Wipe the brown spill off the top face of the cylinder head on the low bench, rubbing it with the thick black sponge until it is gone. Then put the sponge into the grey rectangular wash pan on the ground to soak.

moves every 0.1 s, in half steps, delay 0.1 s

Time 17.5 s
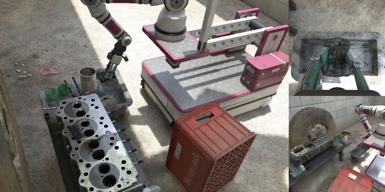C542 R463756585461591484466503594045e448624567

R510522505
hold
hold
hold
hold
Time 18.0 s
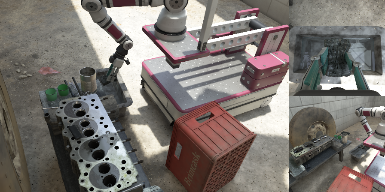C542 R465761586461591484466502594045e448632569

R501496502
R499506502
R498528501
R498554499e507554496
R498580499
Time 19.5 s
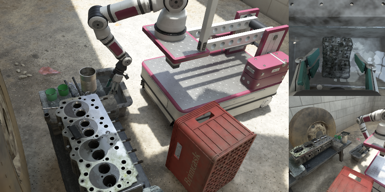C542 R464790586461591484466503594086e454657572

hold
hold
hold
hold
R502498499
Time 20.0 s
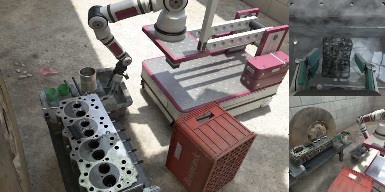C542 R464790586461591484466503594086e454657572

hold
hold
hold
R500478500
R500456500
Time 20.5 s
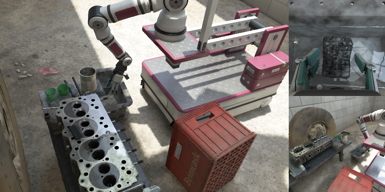C542 R465789586461591484466503594086e454657572

R500432500e483446486
R500414500500500500512
R499404498
R499402498500500500526
R500404500
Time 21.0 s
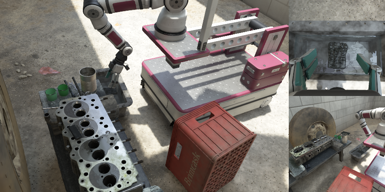C542 R464768585461591484466502594101e450641569

R500410500500500500512
R500428500e497438490
R500450500
R500474500
hold
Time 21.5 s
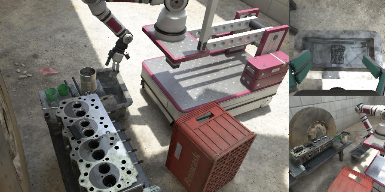C542 R464750586462591484466502594120e448622567

hold
hold
R500496500
hold
hold
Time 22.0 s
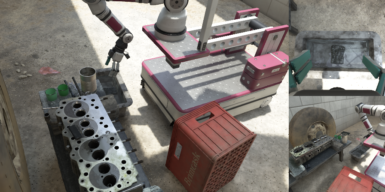C542 R464750585462591484466502594120e448621568

hold
hold
hold
hold
hold
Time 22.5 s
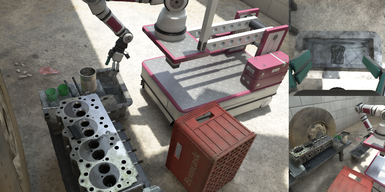C542 R464750585462591484466502594120e448621568

hold
hold
hold
hold
hold
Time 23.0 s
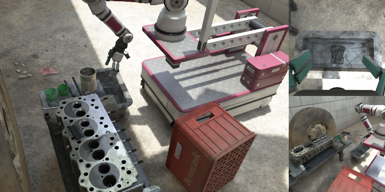C542 R464750585462591484466502594120e448621568

done
